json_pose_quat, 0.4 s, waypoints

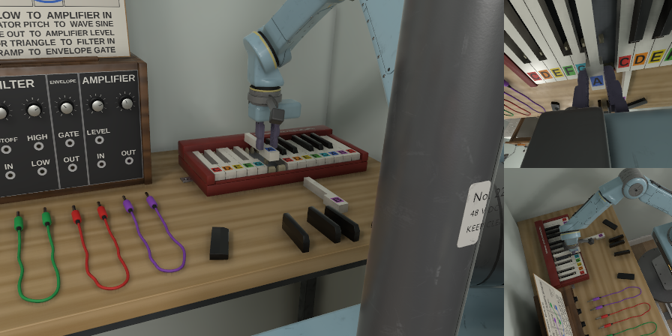R 642 -79 84, 0 0 -100, 2 -100 0, 21. Camera -220 361 415, 84 -41 -37, -42 -91 4
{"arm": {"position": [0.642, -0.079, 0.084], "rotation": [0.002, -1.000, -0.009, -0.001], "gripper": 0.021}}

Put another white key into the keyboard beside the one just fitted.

{"arm": {"position": [0.646, -0.079, 0.072], "gripper": 0.000}}
